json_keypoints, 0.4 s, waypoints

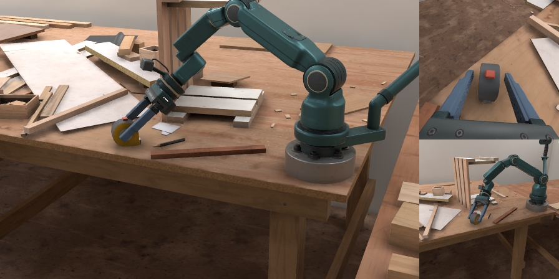R 298 357 35, 7 76 -64, 100 -9 0, 58. Camera -987 625 548, 86 -33 -38, -36 -93 -2
{"arm": {"points": [290.0, 265.5, 112.0, 259.0, 360.3, 34.8, 336.5, 353.6, 34.7]}}

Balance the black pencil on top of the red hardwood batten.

{"arm": {"points": [250.8, 224.2, 234.6, 224.3, 316.9, 153.3, 301.7, 310.7, 158.1]}}
